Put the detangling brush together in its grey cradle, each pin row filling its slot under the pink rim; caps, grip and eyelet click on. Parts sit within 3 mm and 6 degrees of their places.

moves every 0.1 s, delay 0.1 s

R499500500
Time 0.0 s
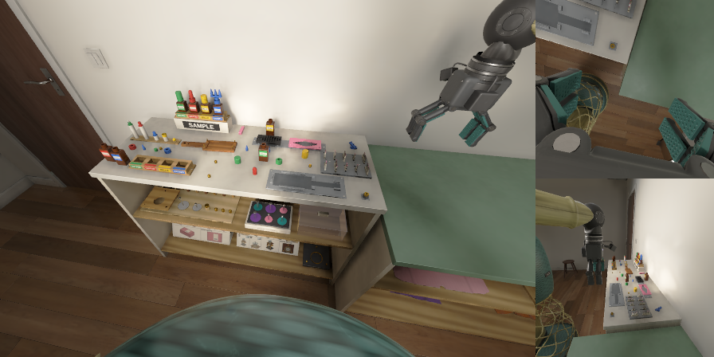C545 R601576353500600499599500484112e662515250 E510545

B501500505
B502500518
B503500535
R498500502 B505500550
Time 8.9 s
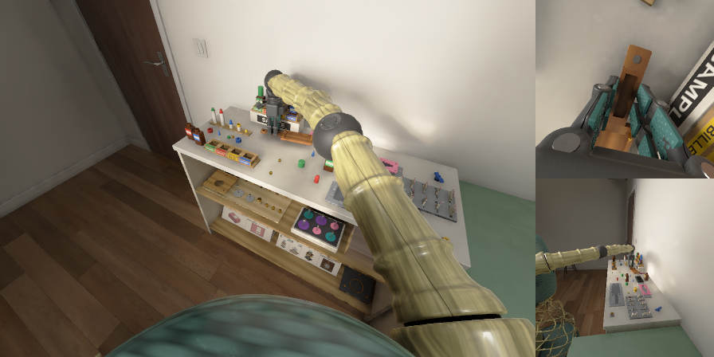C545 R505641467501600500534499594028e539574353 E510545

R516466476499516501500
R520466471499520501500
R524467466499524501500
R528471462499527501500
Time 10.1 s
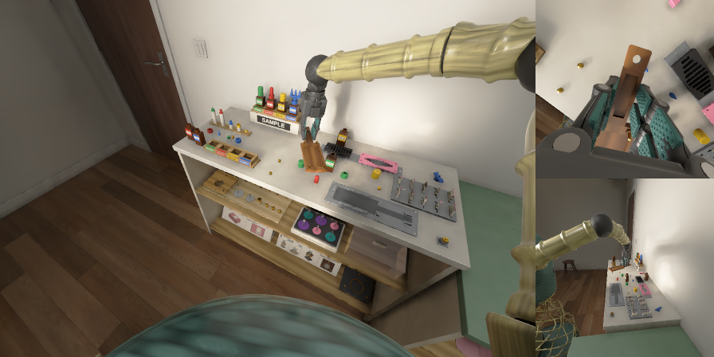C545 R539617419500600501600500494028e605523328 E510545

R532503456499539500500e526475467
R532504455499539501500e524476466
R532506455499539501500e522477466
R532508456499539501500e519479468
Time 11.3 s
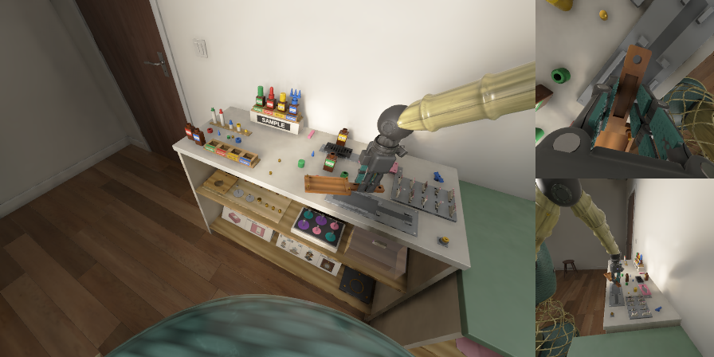C545 R580630362500600501486501401028e630496286 E510545

R528514461500522500500e507490475
R524513466500518500500e506492479
R519513473499513500500e503496486
R513512482499508500500e502499494
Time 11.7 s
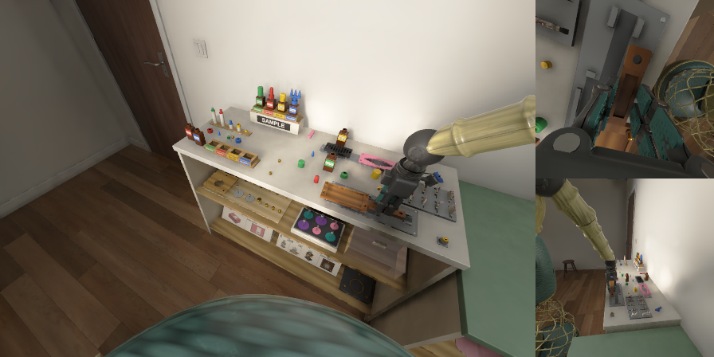C545 R592637346499600501457500410028e634491274 E510545

R507510491e500501501
R502507498e499501504
Re499502503
R499500500
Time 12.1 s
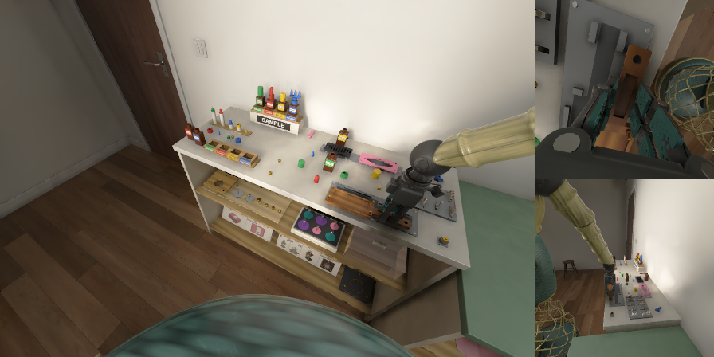C545 R595641342500600500453500412028e634491273 E510545

hold
hold
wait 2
R499500500
hold
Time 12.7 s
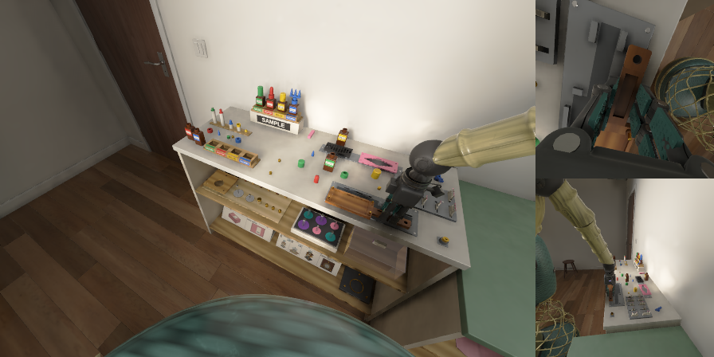C545 R594641342500600500453500412028e634491274 E510545

R499499501
hold
hold
R505500504
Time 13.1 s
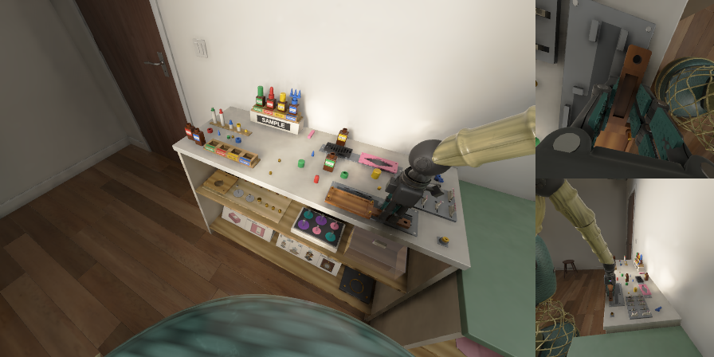C545 R594641343500600500453500412028e634491274 E510545

R511501508e507506500
R515501511500501500500e509509500
R517501513500501499500e508509501
R514500511
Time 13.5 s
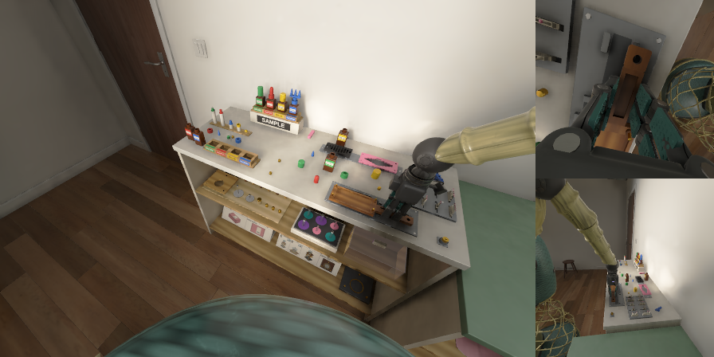C545 R599641346500600500452500412028e636493274 E510545

R510500508
R506501505500500500500
R503503503
R501503501
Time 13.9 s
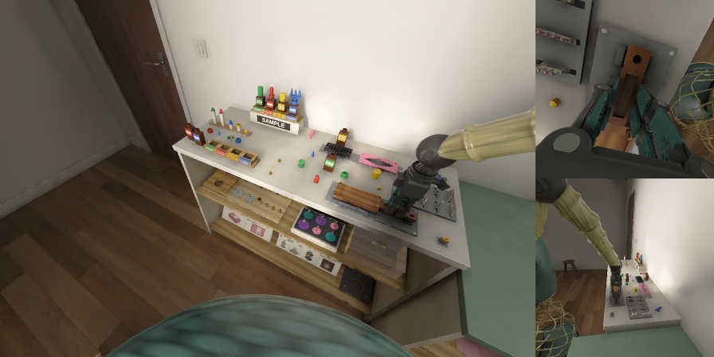C545 R604642350500600499452499412028e638496274 E510545

R499503500
R499504500
R499505500
R500503500
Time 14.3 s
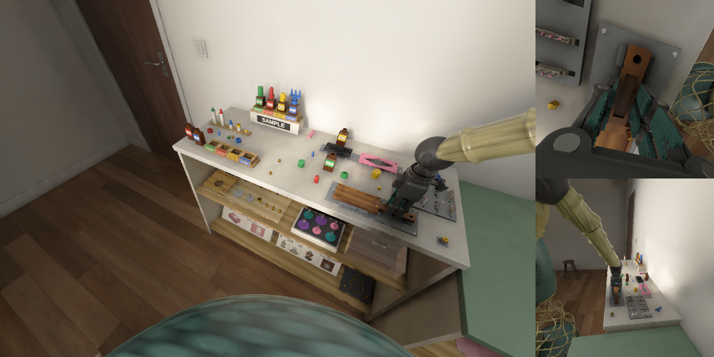C545 R604644350500600499452500412028e638497276 E510545

R500501500
hold
hold
R499501500
R500502500500500500510
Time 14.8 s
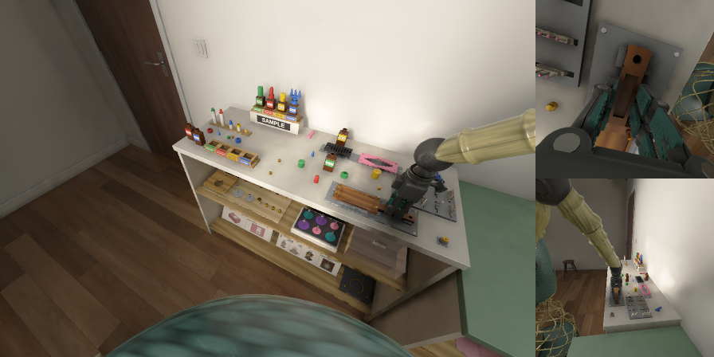C545 R604644350500600499452500412028e638497277 E510545

hold
hold
hold
R499499499
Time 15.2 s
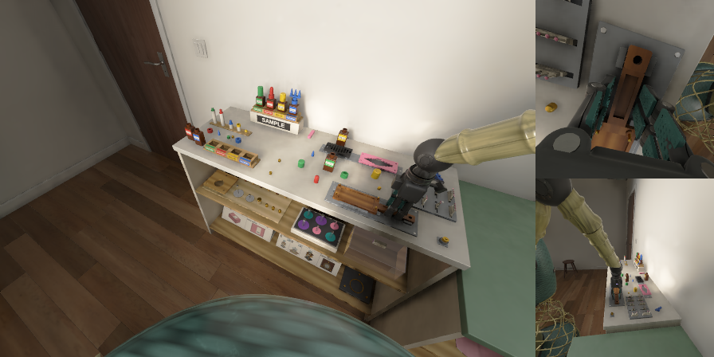C545 R604645350500600499452499412038e638497277 E510545

R499494500
R499490502500499500500e502499495
R495488513500492500500e504504500
R491487526500483499507e503509509
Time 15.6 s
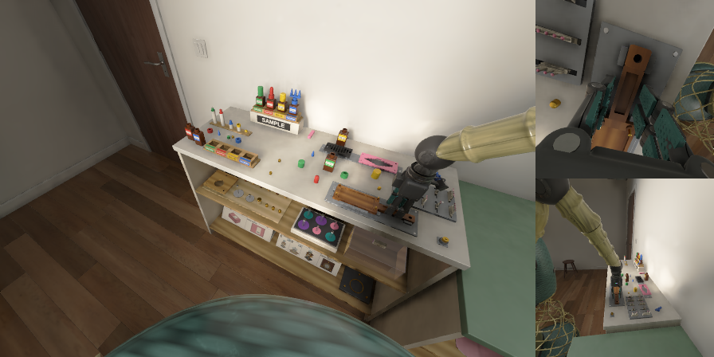C545 R603642351500600499454500411038e638497276 E510545

R488489537499472499500e504516517
R487491543499463500512e505521522
R487493542500458500500e505523522
R488494539501457500505e503522521
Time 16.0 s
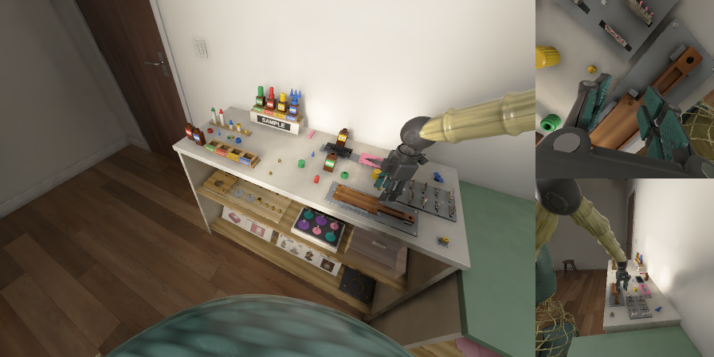C545 R598638367501600499499499400050e640503282 E510545

R488495536501458500500e502521520
R488495534500458500504e501520520
R489496533500457500500e500520520
R490497532501457500504e499520519
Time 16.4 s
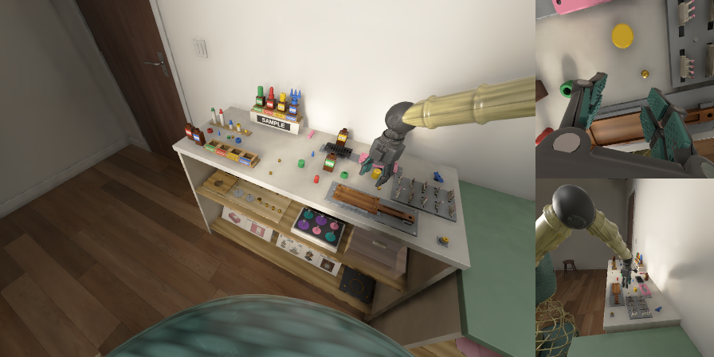C545 R593636383501600499559499419059e641512292 E510545

R490497532501457500500e498520519
R490497532501458500503e496519520
R489497533500458500500e494519521
R489498532500457499500e493520522
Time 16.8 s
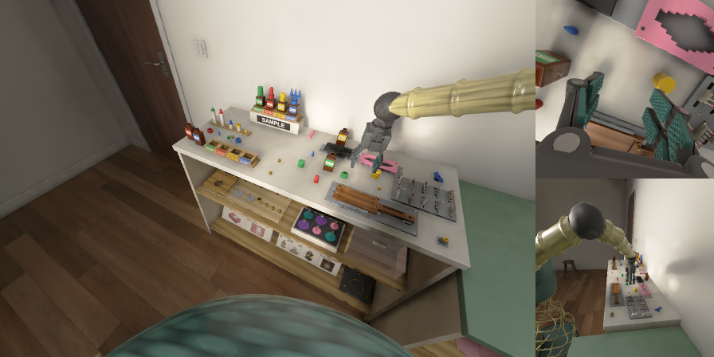C545 R589634397501600500596499472067e639521301 E510545

R489499533500457499500e491519522
R489499535501458500500e489519523
R489500536501458500500e487521524
R488500538500458500500e483521525
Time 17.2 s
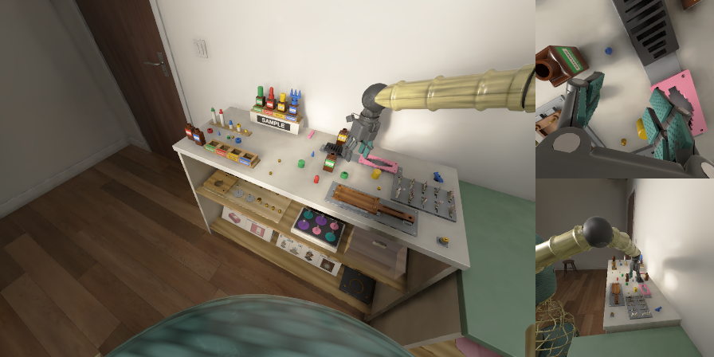C545 R585634412500600500594500535067e635530311 E510545

R487501540500460499500e479521527
R487502539501464499500e478521527
R489504533501472500500
R492505526501481500500
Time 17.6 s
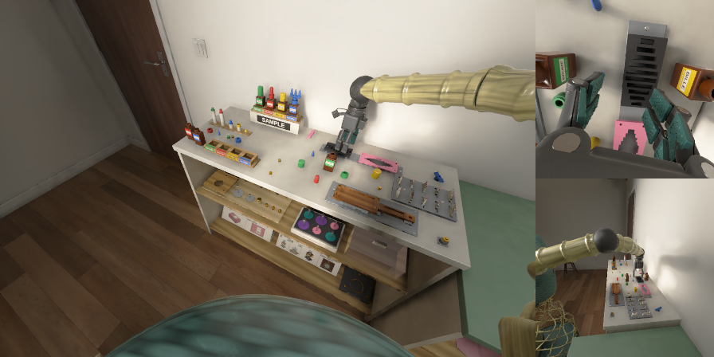C545 R580635429500600500560500580067e627539323 E510545

R495506516501490499500
R497505509501496499500
R498503503
hold
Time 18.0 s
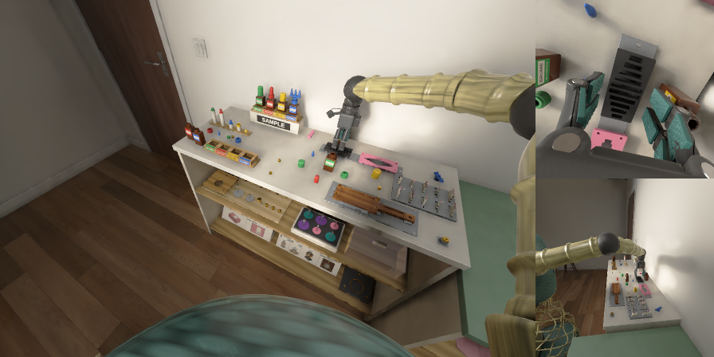C545 R577637436501600500548500588067e621544328 E510545

hold
hold
R501504500
R502509500500501501500
R501513500
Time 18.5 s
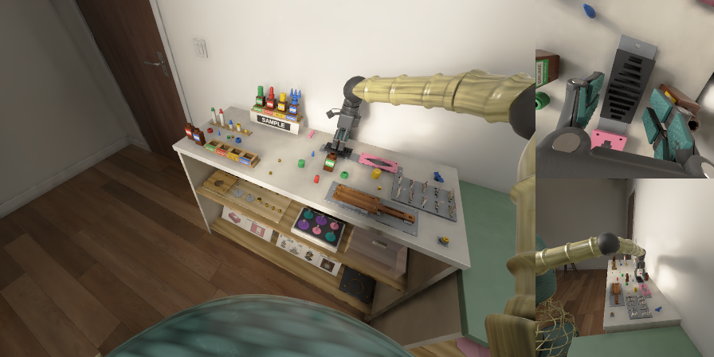C545 R578638436501600500548499588067e621544329 E510545

R501513500
R500510500
R500506500
hold
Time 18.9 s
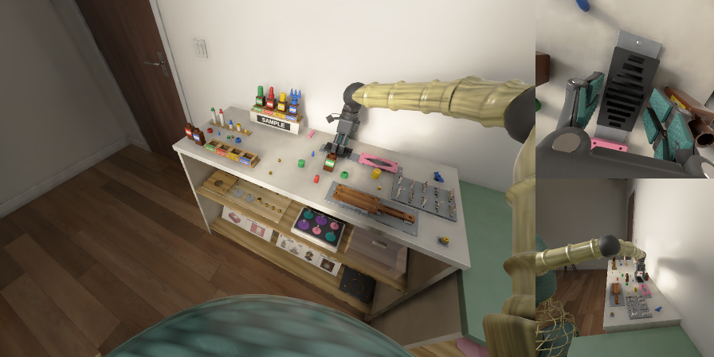C545 R578643436500600500549500587067e621547329 E510545

hold
R499500500500500500484
hold
hold
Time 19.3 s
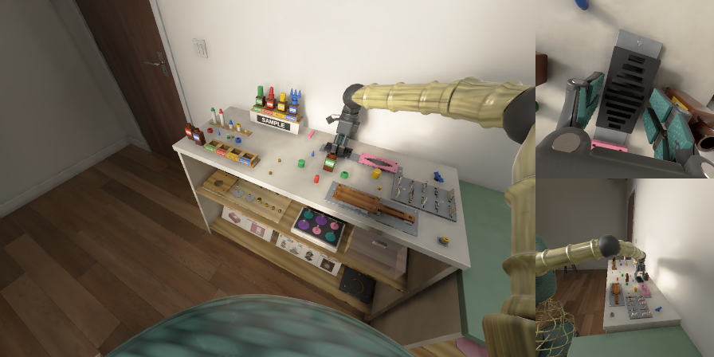C545 R578644436500600500549500587067e621547330 E510545

hold
hold
hold
R500494499500500500490e502499499
R500488498e503497498
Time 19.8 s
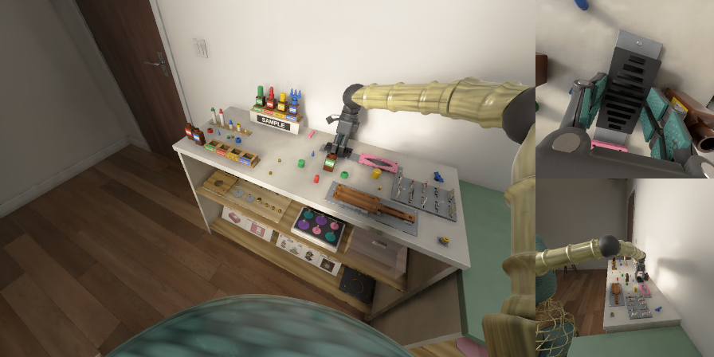C545 R578644436500600500549500587058e621547330 E510545

R504482491e509490491
R508477481e517484483
R513475469e526480474
R516477459499500500500e530479468
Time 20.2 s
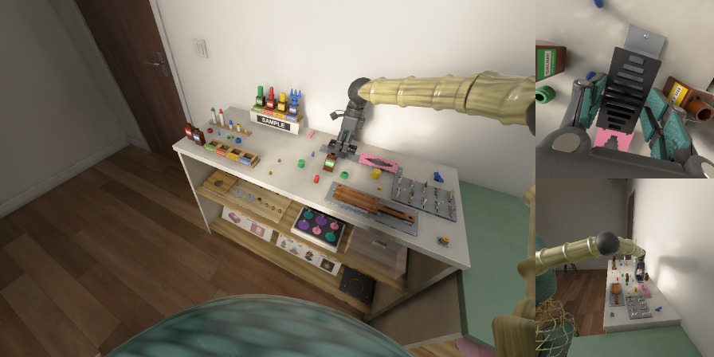C545 R581636430500600501549499587058e625543325 E510545

R514480455e531481465
R511483453e530484465
R508488450e529486464
R504494448e528490464
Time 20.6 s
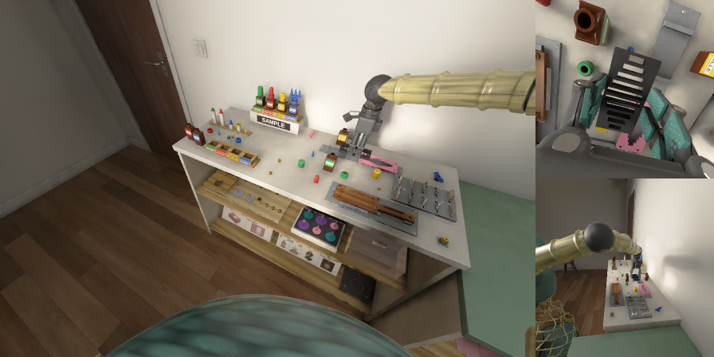C545 R586628410500600501549499587058e639534310 E510545

R500502447e524493467
R495508449e521496471
R490512450e518499475
R487514452e514500480
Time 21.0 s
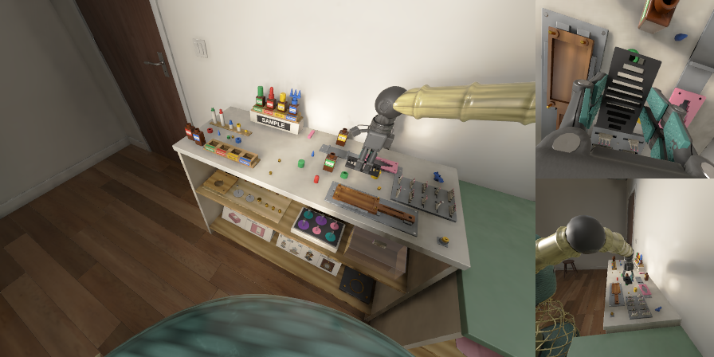C545 R586629388500600501549499587058e650531295 E510545

R484514455e511501484
R483513460e508500488
R485514469e505502494
R488513478
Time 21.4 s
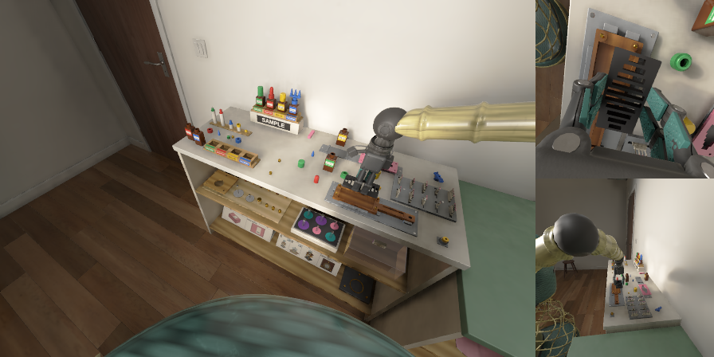C545 R579635369500600501549499587058e655531288 E510545

R493512488
R497509495
R499505499
hold
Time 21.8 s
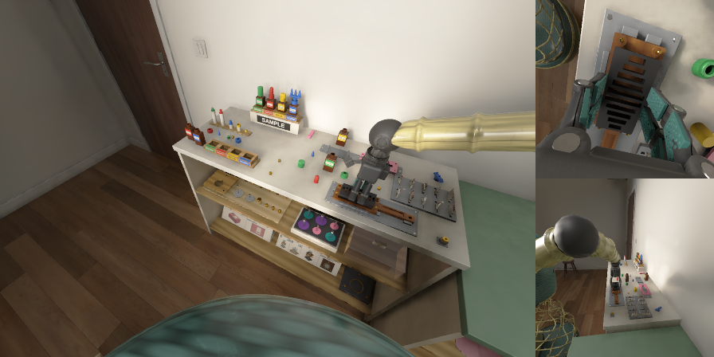C545 R577640365500600500549500587058e655532288 E510545

hold
hold
R500502500
R500504500
R500505501500499500500
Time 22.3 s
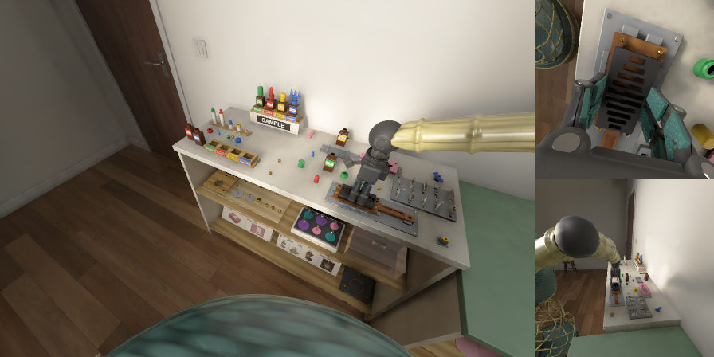C545 R577641365500600500549500587058e655532288 E510545

R499504501
R499503500
R499503500
R500502500
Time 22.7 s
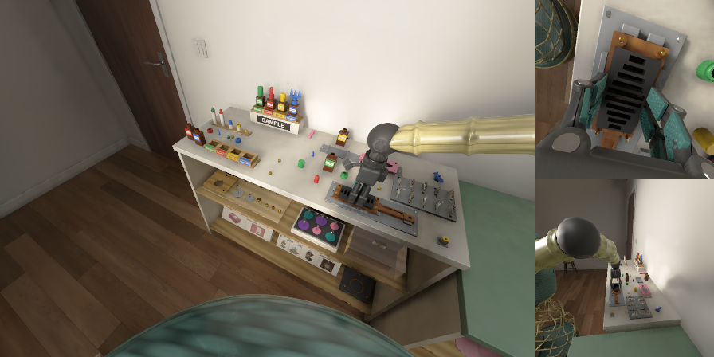C545 R577643365500600500548500588058e655533289 E510545

R500501500
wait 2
R499500500
R499501500
hold
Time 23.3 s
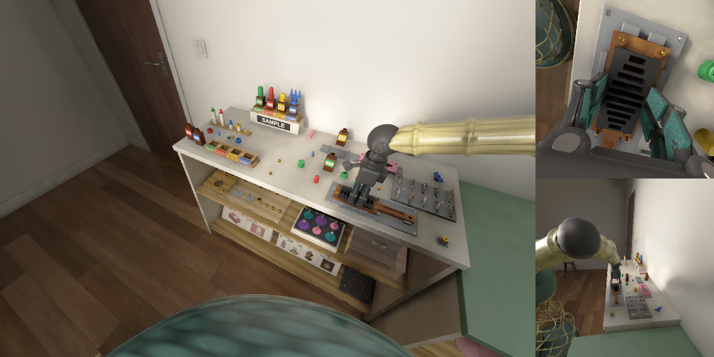C545 R577643365500600500548500588058e655533289 E510545

R500501500500500500510
R500501500500500500509
hold
hold
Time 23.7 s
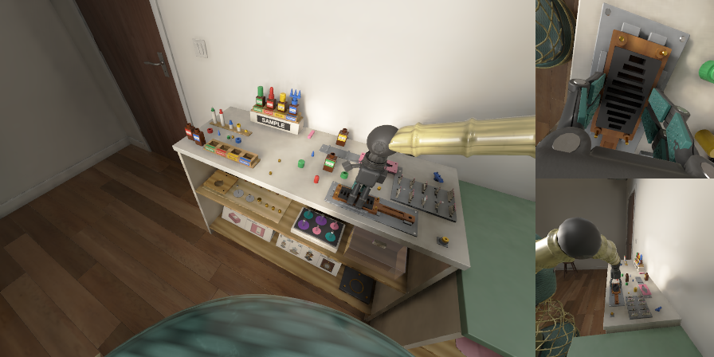C545 R577644365500600500548500588068e655533289 E510545

R499498500
R500495500
R503491499500500500496
R514488498e510502485
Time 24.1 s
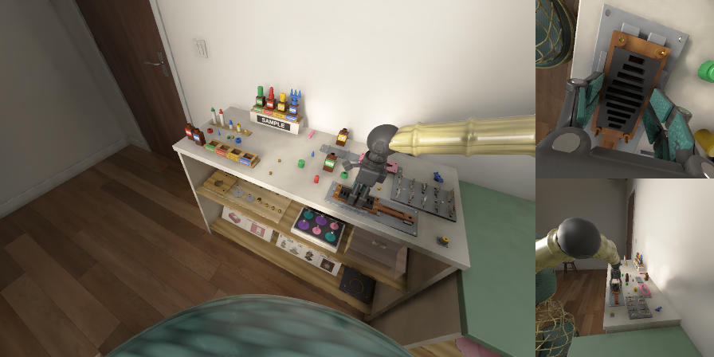C545 R577643365500600500548500588068e655533289 E510545

R526487497500500500491e515504477
R538489495e519507470
R545490494500501500490e521509465
R548492494e521511464
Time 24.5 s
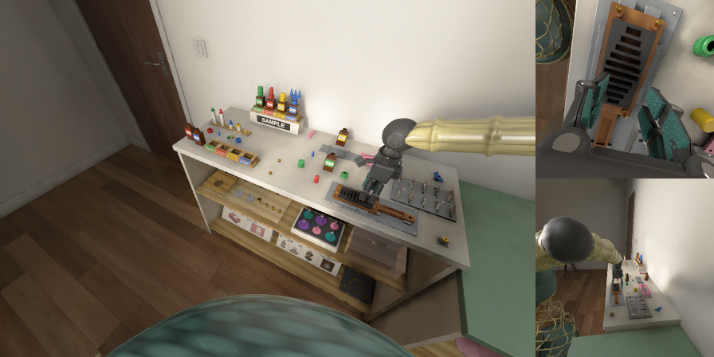C545 R588638364500600500548500588054e661534279 E510545

R548493495500500499492e518511467
R549494495e517512467
R549495494e515514469
R549497494e514514469
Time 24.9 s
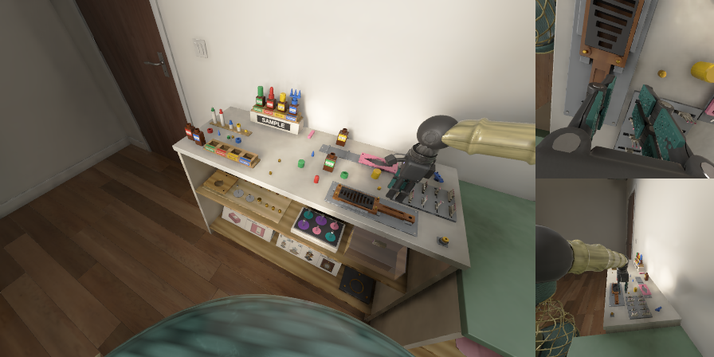C545 R609635361500600500548500588036e670540264 E510545

R549498495e512514472
R545499495e510513475
R541501495499500499497e508512480
R533503496
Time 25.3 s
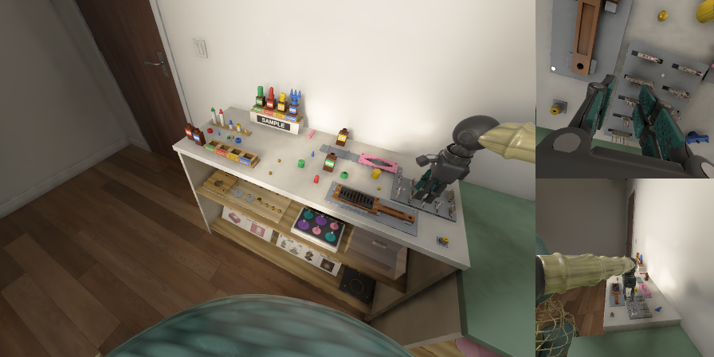C545 R630634359500600500548500588036e675546251 E510545

R525504498
R515504499
R507504499
R502503500
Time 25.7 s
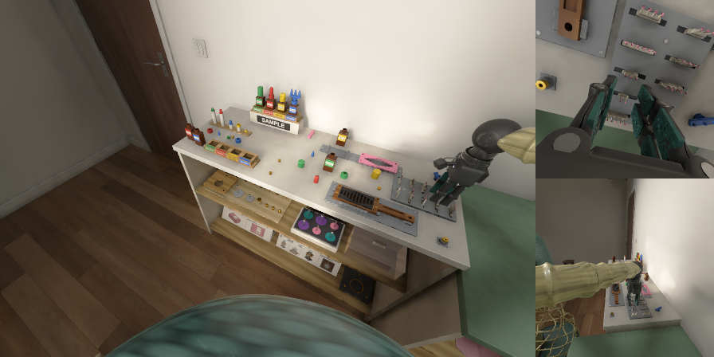C545 R642636358500600500548500588033e677550246 E510545

hold
hold
hold
R499502499
R499506500
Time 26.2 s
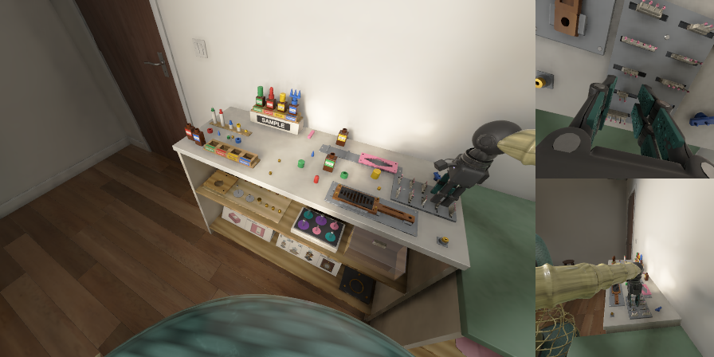C545 R643637358500600500548500588033e677550246 E510545

R499511500501501500500
R499513500
R499512500
R499509500
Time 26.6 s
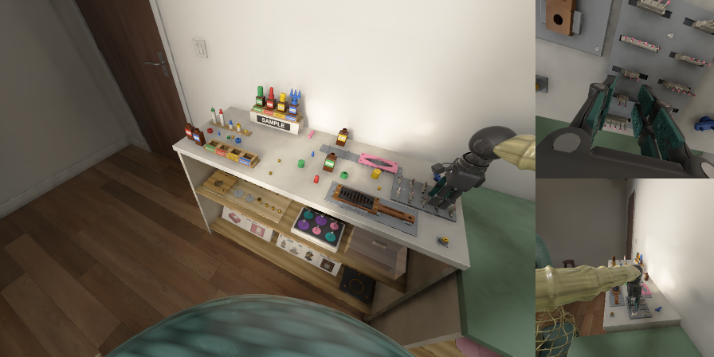C545 R643641358500600500549500587033e677551247 E510545

R499506500
R499504500
hold
hold
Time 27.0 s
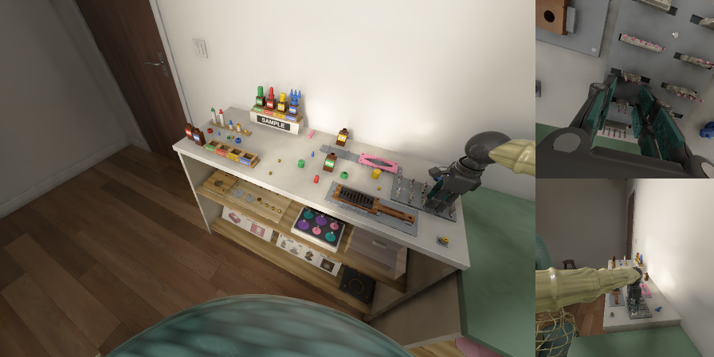C545 R643644358500600500549499587033e677551248 E510545

R499499500500500500475
hold
hold
hold
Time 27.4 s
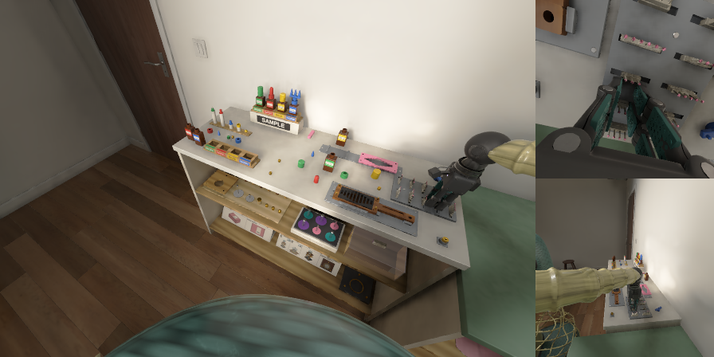C545 R643645358500600500549500587012e677551248 E510545

hold
hold
R499495499500500500490
R499489499e501502496
R499479500
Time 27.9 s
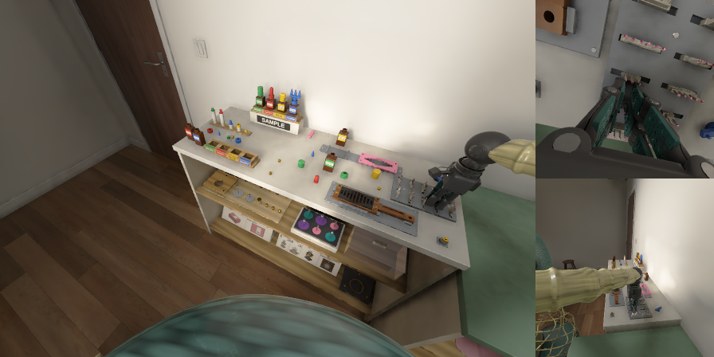C545 R643644358500600500549500587012e677551247 E510545

R496472500
R480476501
R462487501
R452496502e492487521
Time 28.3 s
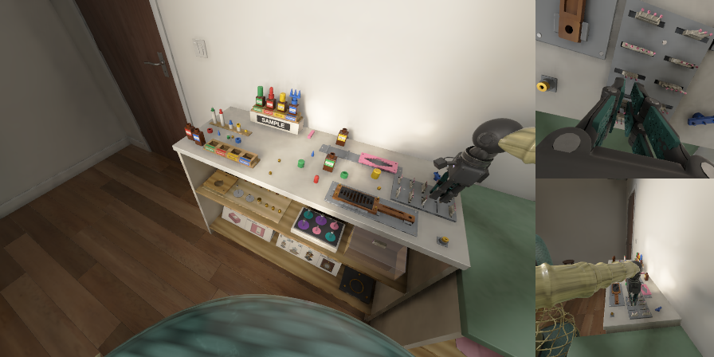C545 R639634358500600501549499587012e677549246 E510545

R449500502e491488524
R449502502e490487526
R450502502500499501500e488486527
R450502502e486486529
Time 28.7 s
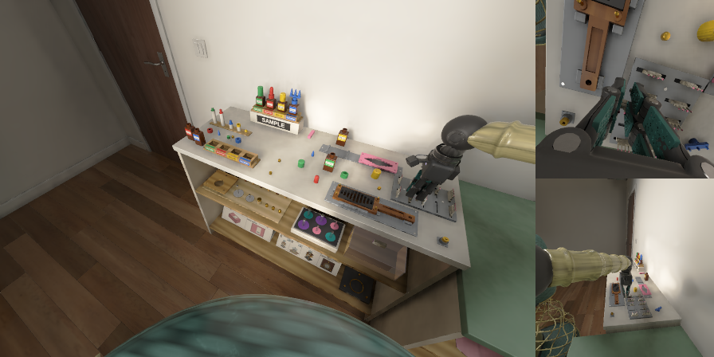C545 R618634359501600500549499587012e672542257 E510545

R449501503e485486530
R453501502e484488530
R458503502e485489527
R466505502e487492523
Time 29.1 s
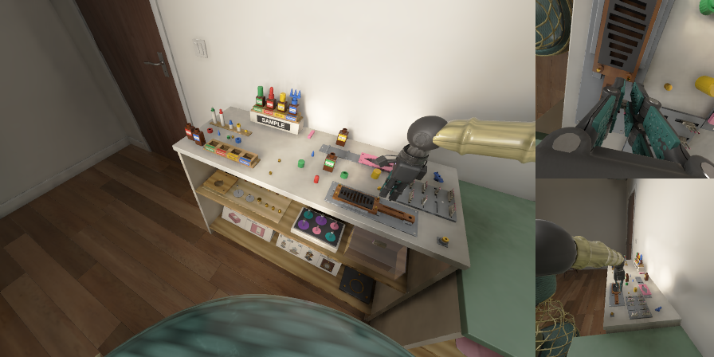C545 R597634359501600500548500588012e666536270 E510545

R475507501e490496518
R487508500e494500511
R495507500e498502505
R499504500
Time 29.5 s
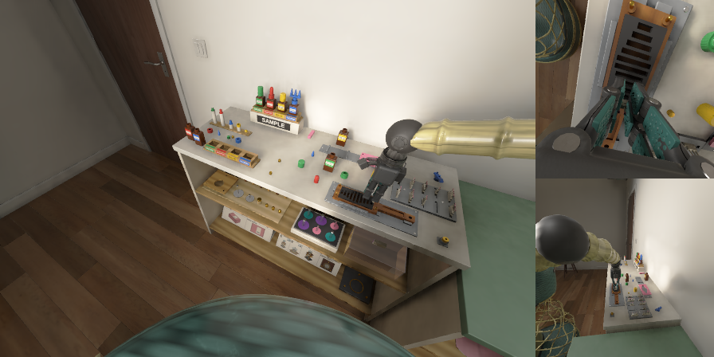C545 R586637360500600500548500588012e661533278 E510545

R499501501
R500500500
hold
hold
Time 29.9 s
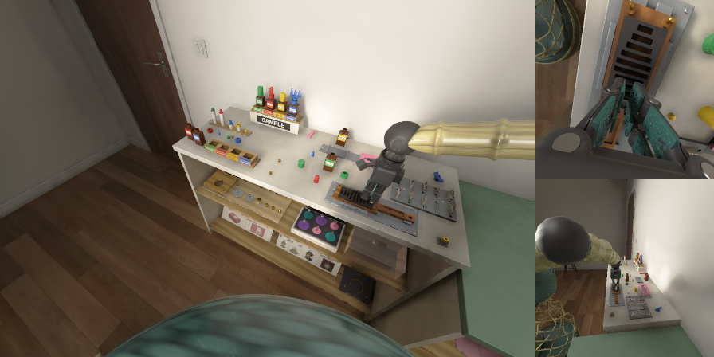C545 R585638360500600500548500588012e661534279 E510545

hold
R500501500
R500502501
R500502501
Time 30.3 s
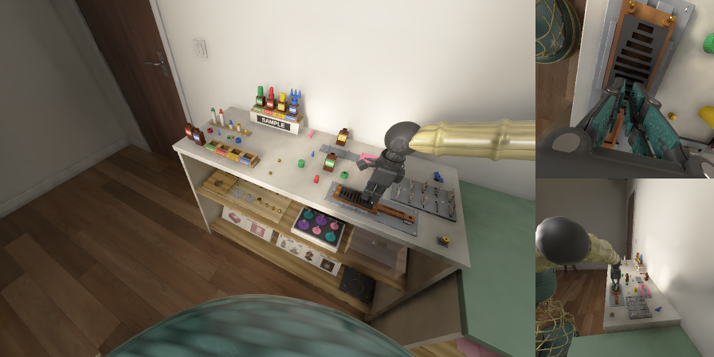C545 R585639360500600500548500588012e661534279 E510545

R500502500
R500502500
R499503500
R499502500
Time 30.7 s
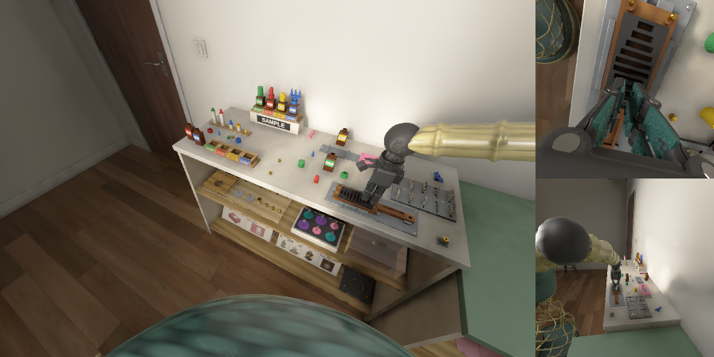C545 R586640360500600500548500588012e661534279 E510545

hold
hold
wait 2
R500503500
R500506500
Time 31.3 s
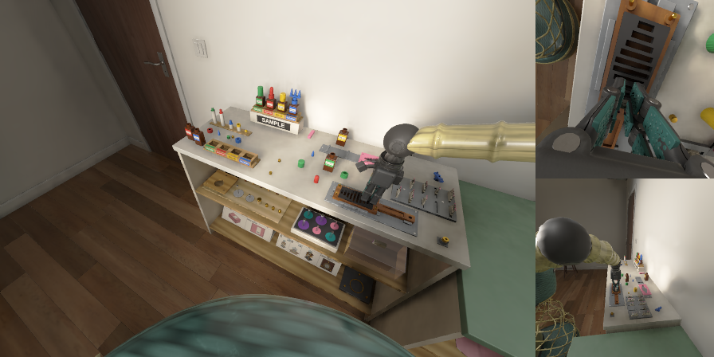C545 R585640360500600500548500588012e661534279 E510545

R499505500
R499502500500500500510
R499500500500500500506
R500500500
